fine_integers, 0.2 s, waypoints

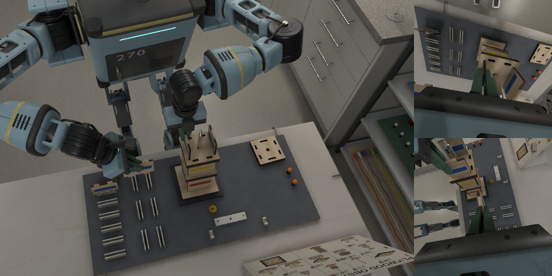R 489 -144 332, 5 56 -83, 99 -11 -1, 5. L 424 17 303, 7 -1 -100, 11 99 0, 5. Base. Camera 984 -207 1250, -47 25 -84, 38 92 7
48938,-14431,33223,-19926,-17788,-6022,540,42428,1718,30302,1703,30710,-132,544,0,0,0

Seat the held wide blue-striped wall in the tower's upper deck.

48948,-14436,33227,-19925,-17787,-6022,0,42435,1713,30281,1703,30708,-140,1644,-3,-3,-1
